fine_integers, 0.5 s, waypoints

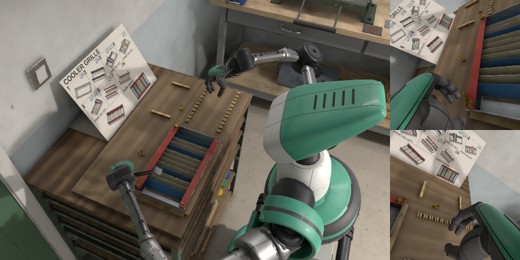R 433 -263 191, -1 0 -100, 94 -35 -1, 22, tips 15 28 125, 24 65 125, 6 65 125, -10 40 66, -22 39 60. L 559 175 89, -1 0 -100, -61 79 1, 32, tips 15 -23 124, 24 -70 125, 6 -70 125, -10 -40 66, -21 -39 59. Base. Camera 121 662 1080, 26 -61 -75, -91 -40 1
43276,-26308,19101,-25741,-17949,179,2188,1525,2835,12461,2393,6531,12542,648,6516,12479,-985,4012,6624,-2173,3931,5973,55906,17501,8873,10103,-29699,-66,3180,1525,-2298,12392,2390,-6994,12515,603,-6962,12476,-992,-3999,6608,-2144,-3878,5938,0,0,0

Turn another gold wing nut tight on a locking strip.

43235,-26267,19137,-25741,-17951,173,2180,1538,2840,12483,2392,6536,12541,654,6474,12473,-1003,4030,6611,-2148,3854,5967,51377,15989,8139,11214,-29399,-33,3188,1539,-2301,12392,2387,-6980,12513,597,-6996,12473,-995,-4004,6612,-2101,-3912,5918,-13,6,-2
